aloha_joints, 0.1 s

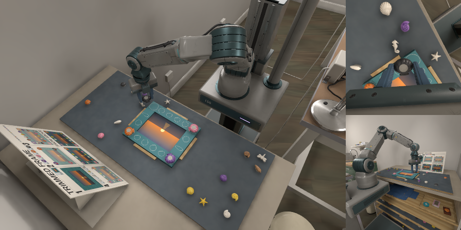R joints -16 43 -76 118 50 60 36, 383 -275 92, 1 0 -100, -86 51 -1, 42. Torso joints 495. Base. Camera 817 228 864, -45 -37 -82, -59 81 -4
[-0.278, 0.745, -1.321, 2.065, 0.868, 1.049, 0.623, 0.38, 0.495, 0.000, 0.000, 0.000]

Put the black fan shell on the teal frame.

[-0.356, 0.758, -1.391, 2.134, 0.891, 1.057, 0.776, 0.29, 0.494, 0.000, 0.000, 0.000]
